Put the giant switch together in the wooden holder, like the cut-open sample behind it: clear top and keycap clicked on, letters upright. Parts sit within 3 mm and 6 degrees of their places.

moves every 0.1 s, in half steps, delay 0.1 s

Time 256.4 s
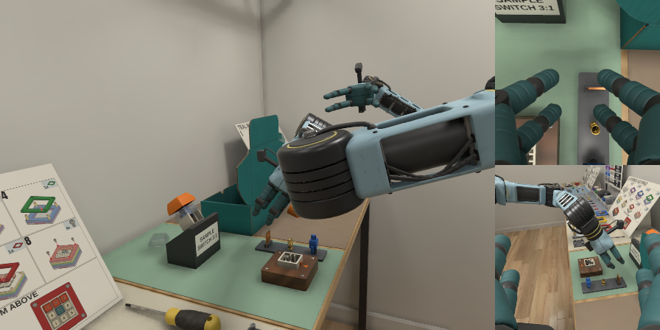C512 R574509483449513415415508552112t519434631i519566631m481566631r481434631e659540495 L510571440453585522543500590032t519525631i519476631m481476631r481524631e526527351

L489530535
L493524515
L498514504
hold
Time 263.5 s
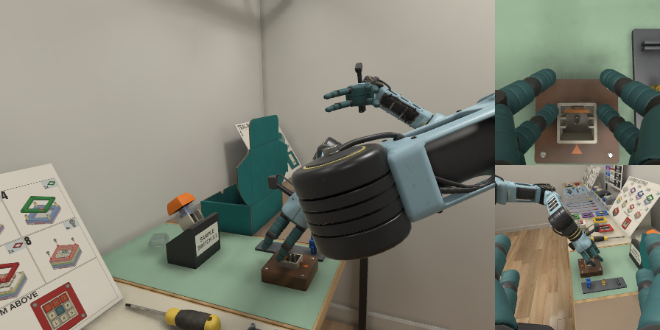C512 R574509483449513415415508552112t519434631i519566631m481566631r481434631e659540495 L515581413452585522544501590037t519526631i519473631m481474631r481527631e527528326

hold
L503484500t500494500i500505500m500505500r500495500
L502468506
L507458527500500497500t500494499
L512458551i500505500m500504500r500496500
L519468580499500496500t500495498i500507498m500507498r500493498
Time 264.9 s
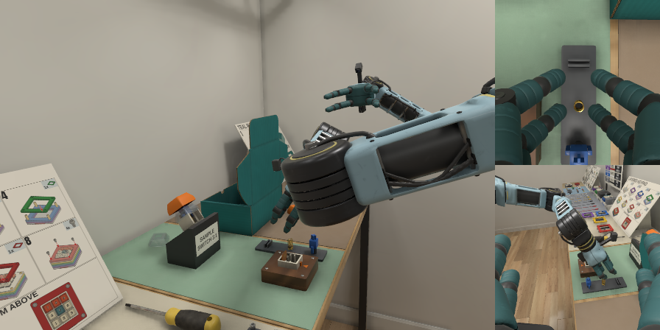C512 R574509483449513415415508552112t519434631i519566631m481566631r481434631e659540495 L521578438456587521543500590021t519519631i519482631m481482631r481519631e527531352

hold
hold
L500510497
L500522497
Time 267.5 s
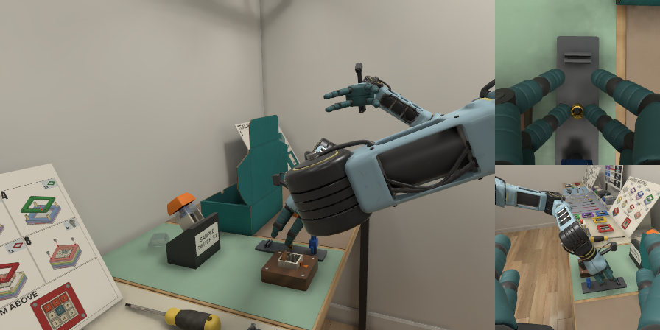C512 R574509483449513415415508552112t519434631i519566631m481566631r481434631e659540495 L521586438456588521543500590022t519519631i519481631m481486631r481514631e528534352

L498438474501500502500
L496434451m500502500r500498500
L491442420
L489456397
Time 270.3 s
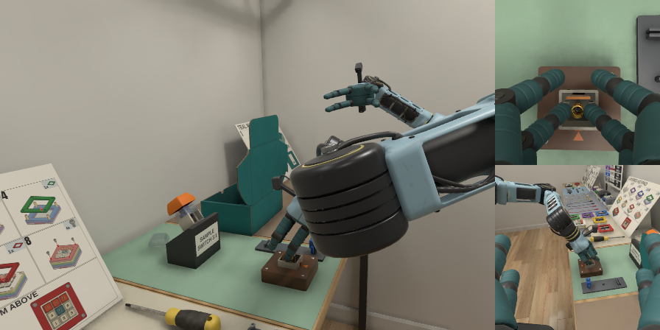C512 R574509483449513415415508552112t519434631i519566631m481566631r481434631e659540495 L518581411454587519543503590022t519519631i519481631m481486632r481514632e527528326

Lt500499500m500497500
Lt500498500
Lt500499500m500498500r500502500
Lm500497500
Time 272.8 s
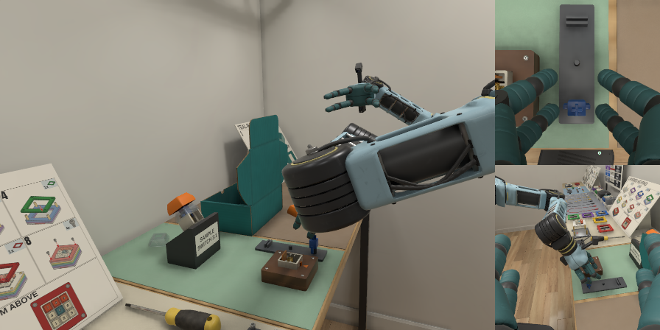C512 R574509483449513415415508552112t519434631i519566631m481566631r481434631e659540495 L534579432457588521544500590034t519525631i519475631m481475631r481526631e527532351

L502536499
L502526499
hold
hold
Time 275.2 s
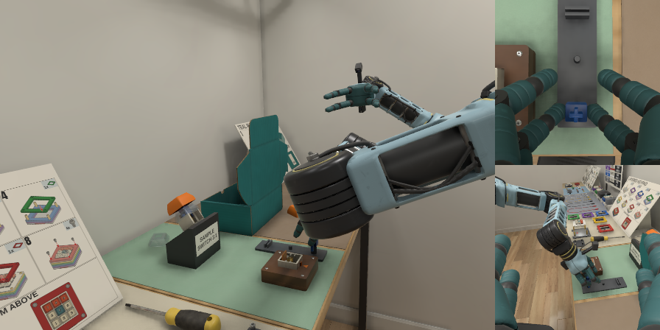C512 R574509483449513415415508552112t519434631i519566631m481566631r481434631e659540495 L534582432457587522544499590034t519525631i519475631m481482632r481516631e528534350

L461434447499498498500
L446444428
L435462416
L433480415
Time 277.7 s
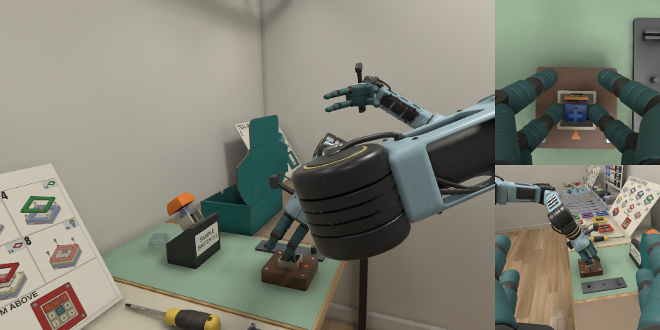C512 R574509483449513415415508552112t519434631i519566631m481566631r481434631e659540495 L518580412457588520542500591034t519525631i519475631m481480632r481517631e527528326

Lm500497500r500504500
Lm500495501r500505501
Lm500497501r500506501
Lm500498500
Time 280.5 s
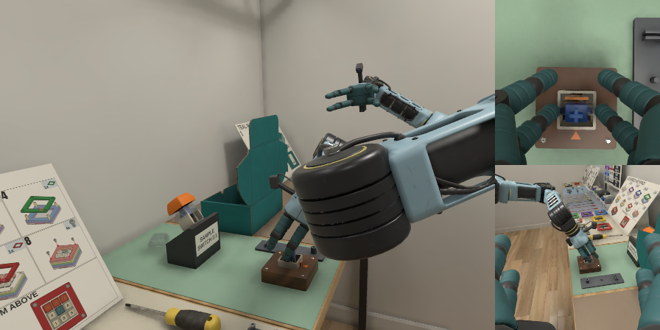C512 R576509488449513415415508552112t519434631i519566631m481566631r481434631e659538496 L518580412457588520542500591034t519525631i519475631m481475631r481525631e527528326

L499450498500502500500t500515500i500485500m500486500r500515500
L491420501499508498500t500512500
L480402507499514498500
L457400516498520497500
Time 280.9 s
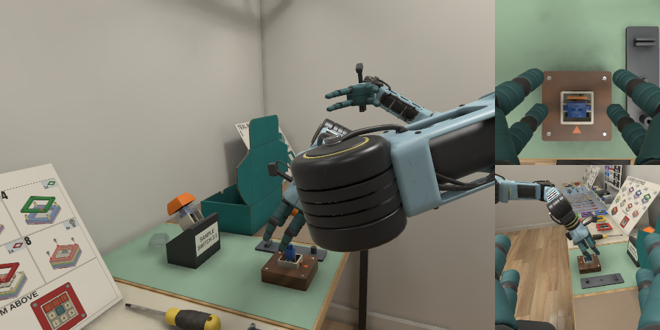C512 R576509488449513415415508552112t519434631i519566631m481566631r481434631e659538496 L517572412458588521545500589060t519539631i519462631m481463631r481538632e526526325

L436408524498522497500i500499500
L415424532498524497500m500499500
L403438536498526497500
L395454539499526498500
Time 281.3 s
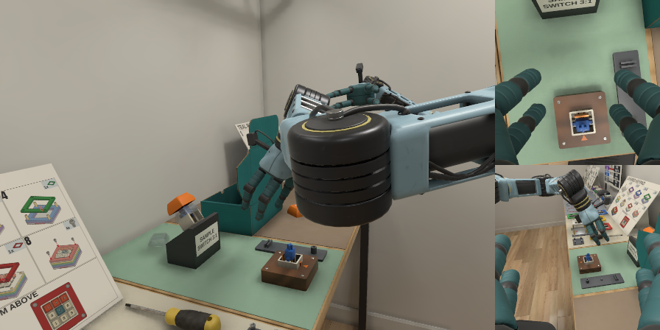C512 R576509488449513415415508552112t519434631i519566631m481566631r481434631e659538496 L506557417463589525556501583063t519539631i519461631m481461631r481540631e525520327

R503498498 L391464540499526498500
L389474541499524498500
L393480540499522498500
L409486534500520500500
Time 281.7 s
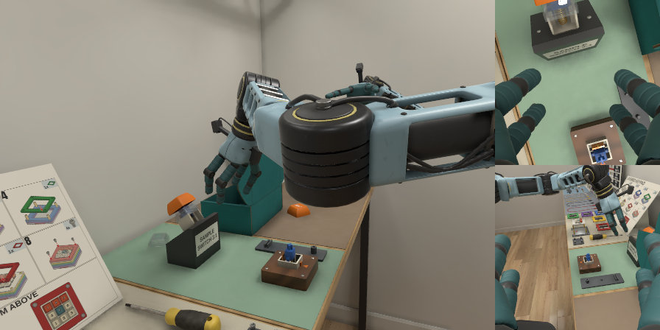C512 R576509488449513415415508553112t519434631i519566631m481566631r481434631e659538496 L488551424469591528568500574063t519539631i519461631m481461631r481540631e523517334

L428492527501516502500
L456496514
hold
hold
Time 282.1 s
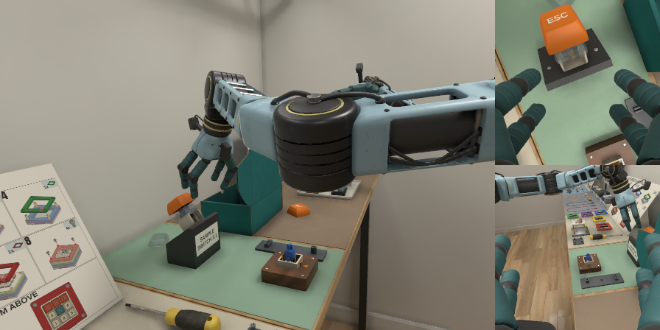C512 R576509488449513415415508552112t519434631i519566631m481566631r481434631e659538496 L476550428472591531574500567063t519539631i519461631m481461631r481540631e523516342

hold
L502500499500500500500
hold
hold
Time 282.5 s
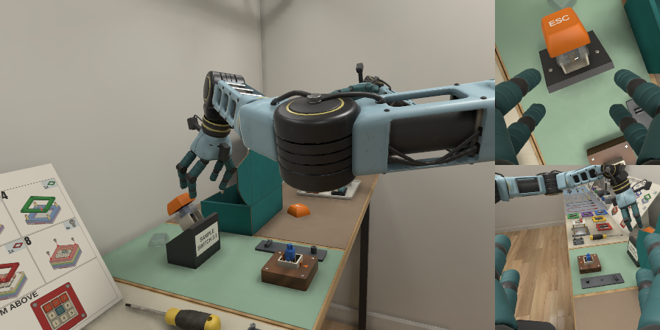C512 R576509488449513415415508552112t519434631i519566631m481566631r481434631e659538496 L476550428472591531574500567063t519539631i519461631m481461631r481540631e523516343

hold
hold
L504498495 B501500500
L507498493 B503500500
L510500490 B505500500
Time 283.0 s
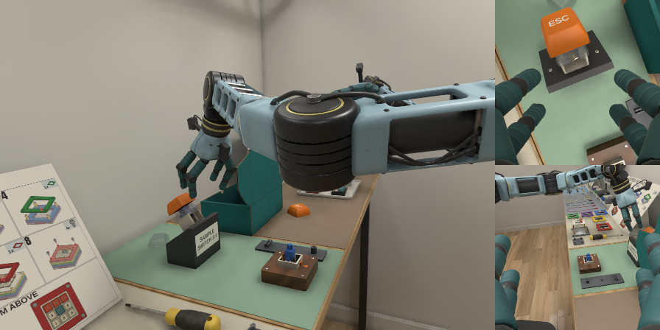C512 R576509488449513415415508552112t519434631i519566631m481566631r481434631e659538496 L476550428472591531574500567063t519539631i519461631m481461631r481540631e523516343

L512500489 B507500500
L515500487 B508500500
L518498484 B509500500
L523498481 B511500500
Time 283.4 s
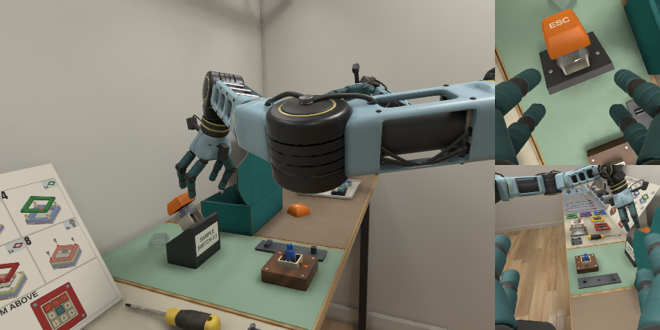C512 R573509490449513415415508552112t519434631i519566631m481566631r481434631e657538497 L475550429472591531574500567063t519539631i519461631m481461631r481540631e521516342

L526498478 B512500500
L526500478 B513500500
L530500476 B514500500
L530500473 B515500499
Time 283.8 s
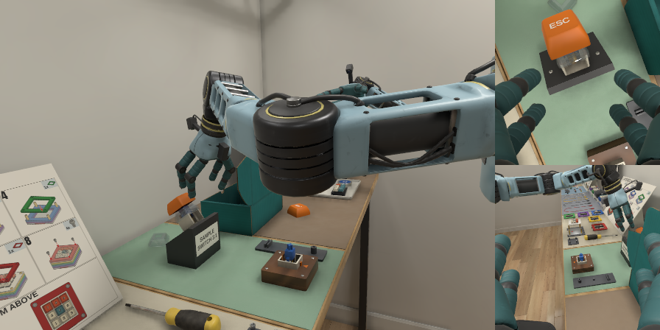C512 R569509494449513415415508552112t519434631i519566631m481566631r481434631e653538501 L475550429471591531574500567063t519539631i519461631m481461631r481540631e517517341

L532500472e504496468 B515500499
L534500473e504492468 B516500500
L536498471e505496469 B516500500
L535498470e507500468 B517500500
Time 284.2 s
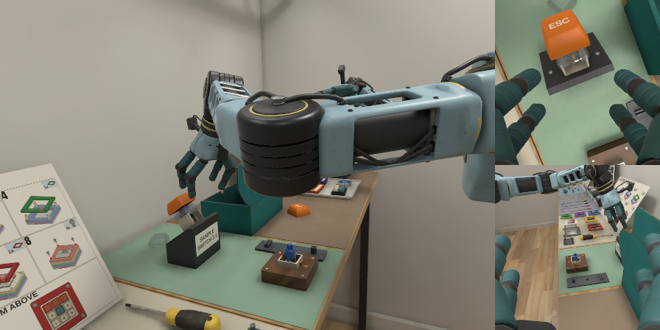C512 R564509498449513415415508553112t519434631i519566631m481566631r481434631e647539506 L475550429471591531574500567063t519539631i519461631m481461631r481540631e511516339

L535498470e506496471 B517500500
L535500470e508500470 B516500500
L534500473e507500473 B516500500
L536498471e507498473 B516500500
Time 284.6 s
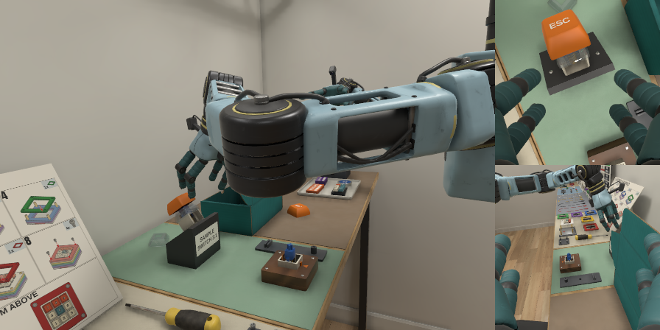C512 R558509503449513415415508553112t519434631i519566631m481566631r481434631e643538509 L475550429472591531574500567063t519539631i519461631m481461631r481540631e508516338

L534500473 B515500500
L530500473 B514500499
L530498476 B513500499
L528498477 B512500500
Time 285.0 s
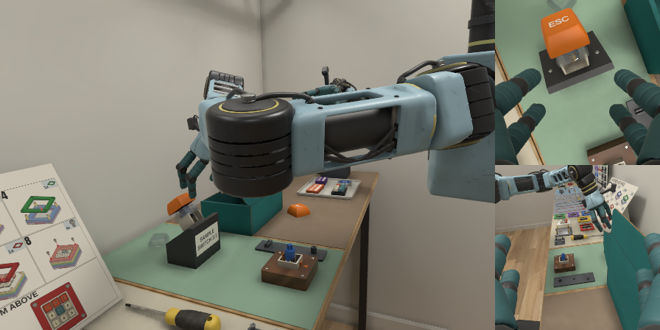C512 R554509507448513415415508553112t519434631i519566631m481566631r481434631e637538513 L476550429472591531574500567063t519539631i519461631m481461631r481540631e504515337

L525498480 B511500500
L523500481 B510500500
L520500483 B509500500
L517500485 B507500500
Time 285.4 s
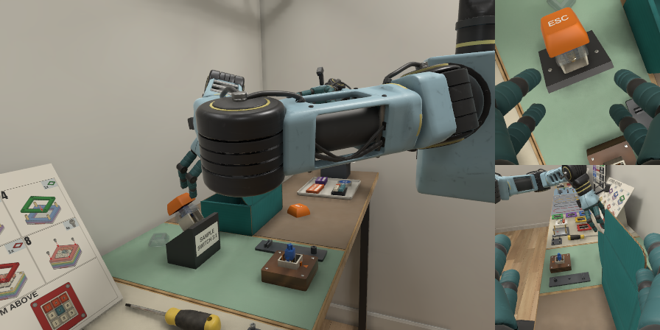C512 R550509510448513415415508553112t519434631i519566631m481566631r481434631e634538516 L476550428472591531574500567063t519539631i519461631m481461631r481540631e502515337

L513498488 B505500500
L510498490 B504500500
L508498494
hold
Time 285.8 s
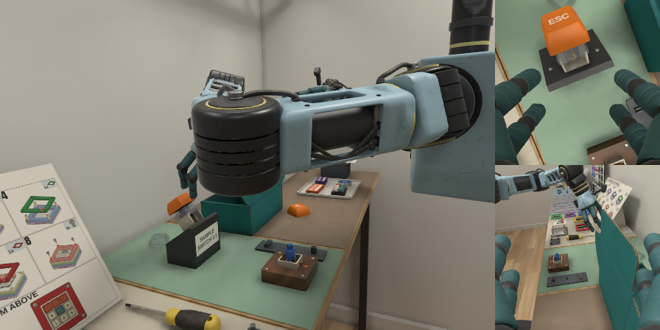C512 R548509511448513415415508553112t519434631i519566631m481566631r481434631e632539518 L476550428472591531574500567063t519539631i519461631m481461631r481540631e501514336

hold
L503498498
hold
hold
L483490515501506502500
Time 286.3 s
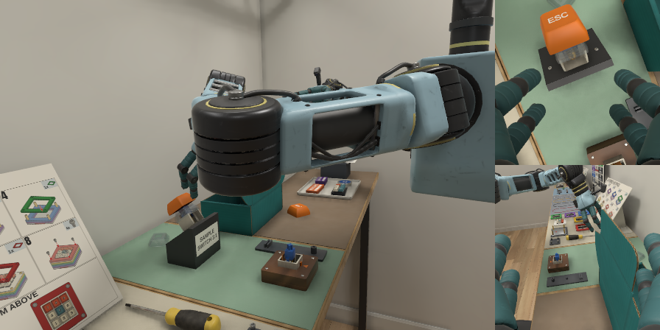C512 R548509511448513415415508553112t519434631i519566631m481566631r481434631e632538518 L477550428472591531574500567063t519539631i519461631m481461631r481540631e501514336

L463480531501510502500
L438474550501516502500
L419476566501518502500
L410486577502520503500
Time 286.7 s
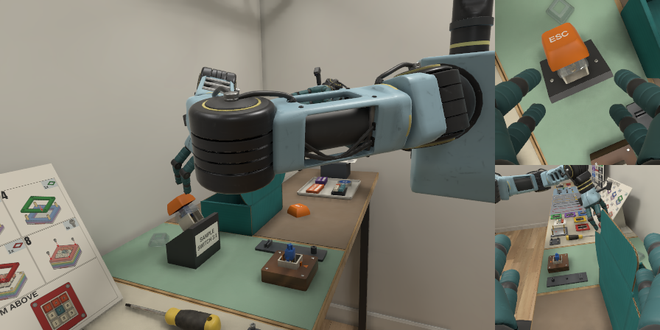C512 R548509511448513415415508553112t519434631i519566631m481566631r481434631e632538518 L471547432473591533577500564063t519539631i519461631m481461631r481540631e499515341

L408496584505522504500
L409510586506524505500
L412522586509528506500
L417540583510532507500
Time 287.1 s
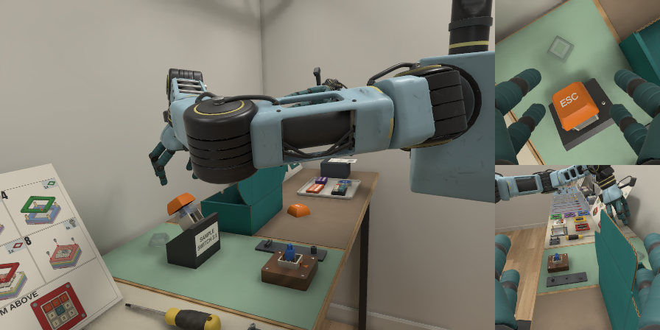C512 R548509511448513415415508553112t519434631i519566631m481566631r481434631e632538518 L456546446477590537585499553063t519539631i519461631m481461631r481540631e495516356

L424558575513536508500
L437580556514538509500
L451600535516540508500
L470614509515540507500
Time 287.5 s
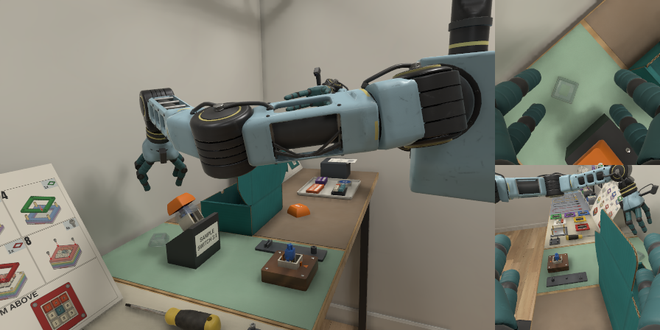C512 R548509511448513415415508553112t519434631i519566631m481566631r481434631e632539518 L443555459484587547594499535063t519539631i519461631m481461631r481540631e495518371

L484618492514540505500
L494606485511532505500
L499586486508522504500
L501552492
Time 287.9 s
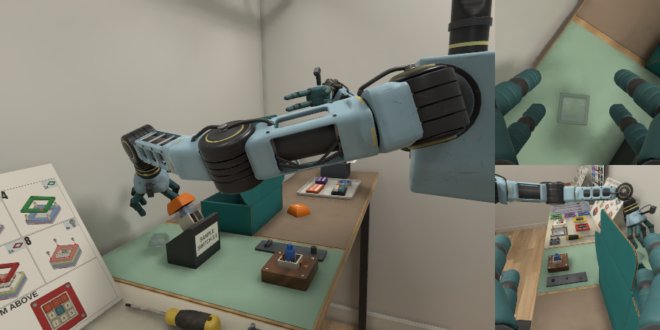C512 R548509511448513415415508553112t519434631i519566631m481566631r481434631e632539518 L439576460494583556599499511063t519539631i519461631m481461631r481540631e498528377

L504524495
hold
hold
hold
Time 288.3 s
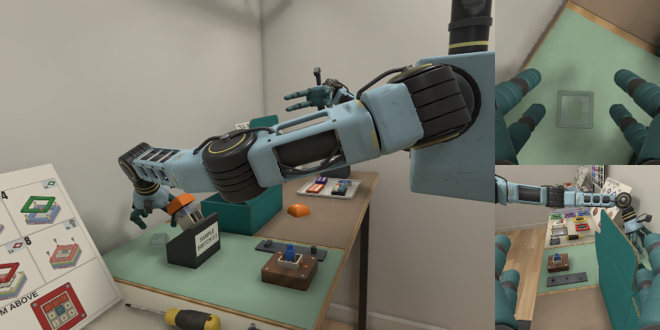C512 R548509511448513415415508553112t519434631i519566631m481566631r481434631e632539518 L439581460495582557600500508063t519539631i519461631m481461631r481540631e498529377

hold
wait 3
L500512497500504500500
L499526498500506500500
L499534498
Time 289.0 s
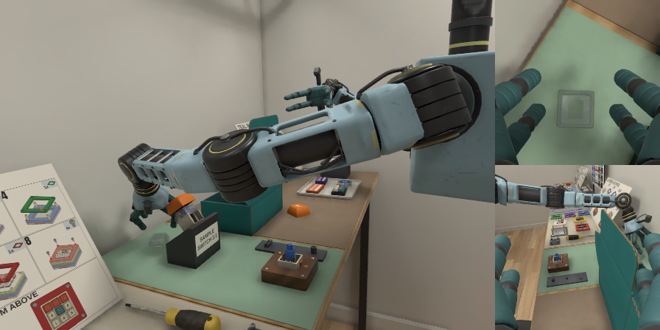C512 R548509511448513415415508553112t519434631i519566631m481566631r481434631e632539518 L438582460496582557600500507063t519539631i519461631m481461631r481540631e499529377

L502536499
L500534497
L503530498
hold
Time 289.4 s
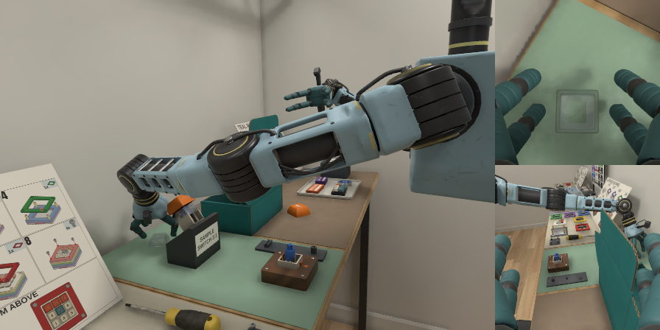C512 R548509511448513415415508553112t519434631i519566631m481566631r481434631e632539518 L438588460497582557600500505063t519539631i519461631m481461631r481540631e500531382

L503508498
hold
hold
hold
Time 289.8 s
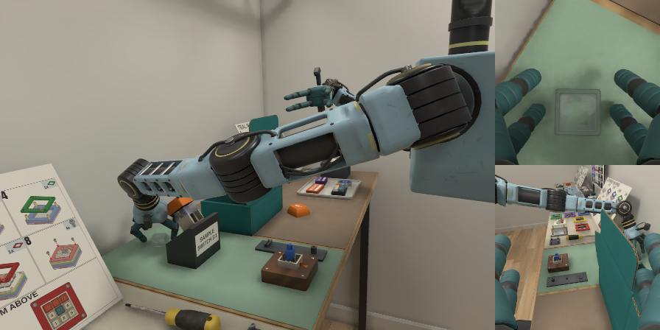C512 R548509511448513415415508553112t519434631i519566631m481566631r481434631e632539518 L438590460497582557600500505063t519539631i519461631m481461631r481540631e501531383

Lt500494500i500506500m500506500r500495500
Lt500488500i500512500m500512500r500489500
Lt500488500i500512500m500512500r500488500
Lt500490500i500511500m500511500r500488500
Lt500492498i500512497m500512497r500488497
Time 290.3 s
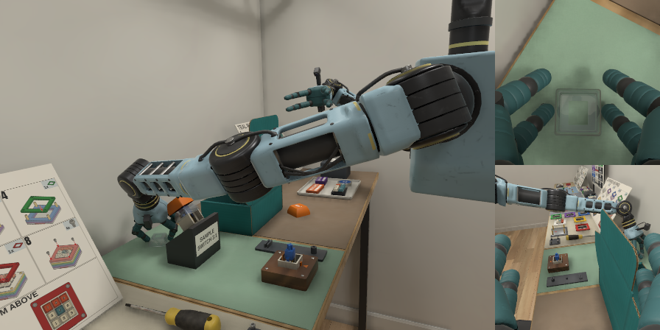C512 R548509511448513415415508553112t519434631i519566631m481566631r481434631e632539518 L438590460497582557600500505041t519528631i519471631m481471631r481530632e501531383

Lt500483494i500526490m500527490r500473490
Lt500475489i500537480m500541479r500459479
Li500531483m500542479r500458479
Lt500513506i500482508m500503501r500496501
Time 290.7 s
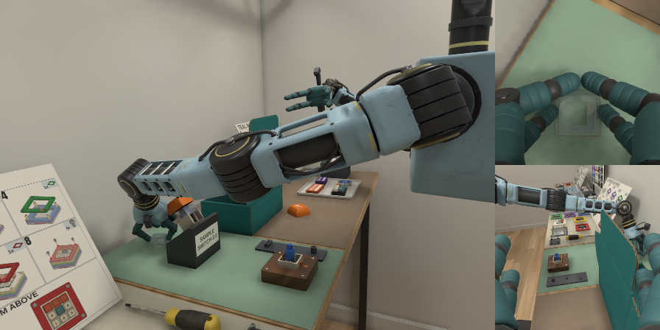C512 R548509511448513415415508553112t519434631i519566631m481566631r481434631e632539518 L438590460497582557600500505000t519508625i519498621m481474631r481527631e501531383

hold
Lt500513505m500504500r500495500
Lm500506499r500493499
Lm500507499r500492499
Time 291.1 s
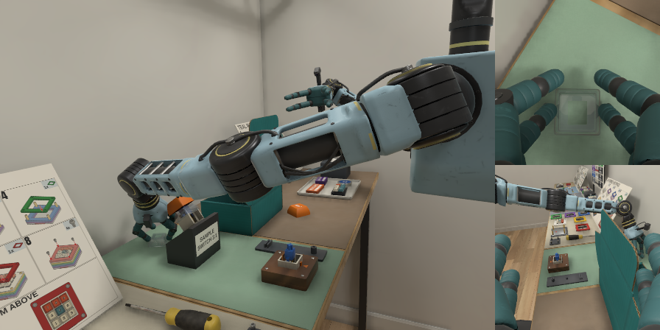C512 R549509511448513415415508553112t519434631i519566631m481566631r481434631e632539518 L438589460497582557600500505027t519523631i519479631m481472632r481528632e501531383

Lm500508499r500491499
Lm500509499r500490498
L503486500r500490498
L502462503m500510498r500489498
L502428506500488500500m500511498
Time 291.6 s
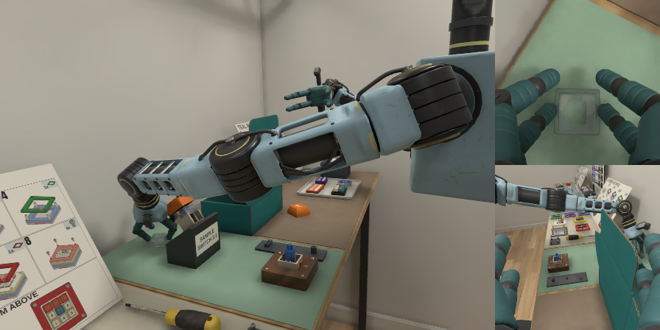C512 R548509511448513415415508553112t519434631i519566631m481566631r481434631e632539518 L438589460497582557600500505030t519523631i519477631m481472632r481527632e501531383

L502398506500468500500m500512497r500488497
L504380499500448500500r500487497
L510370490500434500500m500513497
L519370479499428498500m500514496r500486496
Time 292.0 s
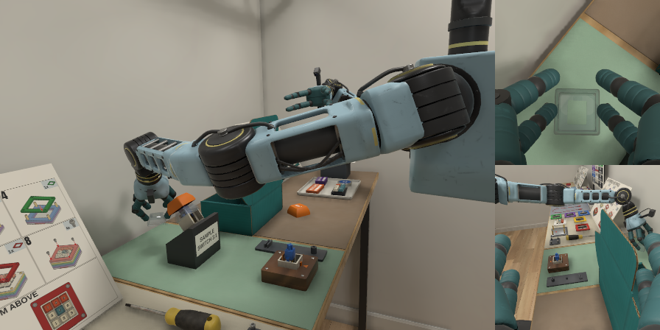C512 R548509511448513415415508553112t519434631i519566631m481566631r481434631e632539518 L437572461486582555597501525030t519523631i519477631m481473632r481527632e497527375

L530376463498426497500
L543388447494426495500m500515496r500485496
L558404433493426493500r500484496
L571426424491426491500m500516495r500484495
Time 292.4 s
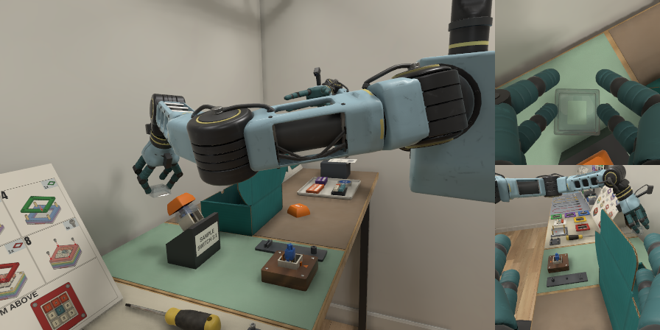C512 R548509511448513415415508553112t519434631i519566631m481566631r481434631e632539518 L443550453464584540575500566030t519523631i519477631m481473632r481527632e495517362

L582448419492426489500m500517495r500483495
L589468418493426487500
L595484419493426487500m500518495r500482495
L600500423493424487500m500518494r500482494
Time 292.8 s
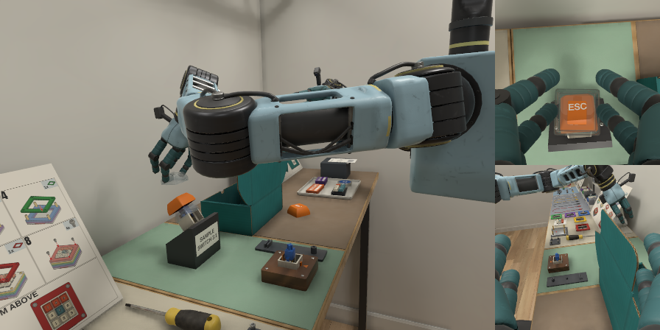C512 R548509511448513415415508553112t519434631i519566631m481566631r481434631e632539518 L455543441456587523545499589030t519523631i519477631m481473632r481527632e495514356

L603512428495424489500m500519494r500481494
L606520431496424491500
L608526434498424494500m500520494r500480494e500496503
L609532439498424497500r500480493e497480507
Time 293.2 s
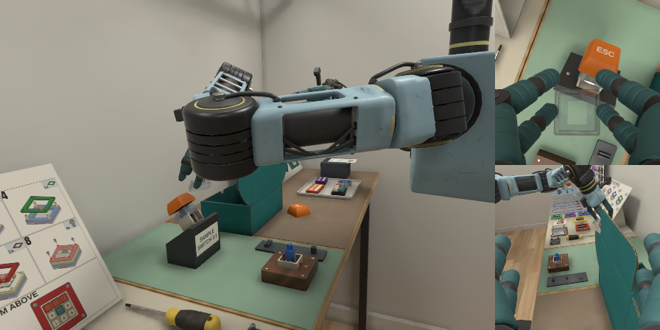C512 R548509511448513415415508553112t519434631i519566631m481566631r481434631e632538518 L472545428455589502503499600030t519523631i519477631m481473632r481527632e495514353

Re494502499 L608536441497424502500m500521493r500479493e497470512
L609542443495426504500m500522493e494468526
Re494498499 L610544447495426506500r500478493e495466538
L611550452491426509500m500523493e495464555
